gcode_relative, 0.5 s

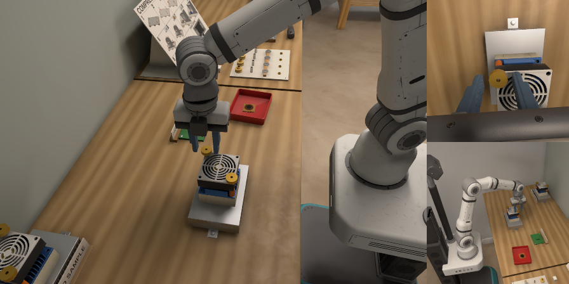R 495 189 148, 0 -1 -100, -100 -9 0, 38. Camera 324 642 650, 22 -67 -71, -96 -26 -6

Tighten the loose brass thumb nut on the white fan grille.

G91 G1 X-29.9 Y11.5 Z46.6 A0.0 B0.2 C24.9 S99.8
